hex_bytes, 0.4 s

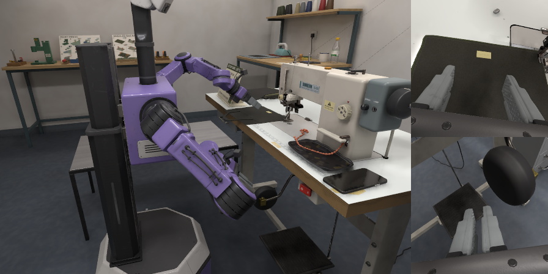R 161 567 865, 75 64 -18, -23 0 -97, 13. L 225 318 1186, 75 62 22, 28 0 -96, 70. Base. Camera 1127, -1 38 93, 100 1 0

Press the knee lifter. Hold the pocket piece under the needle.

87599C8A2800800800DCC73E80C88F800800800415800800800
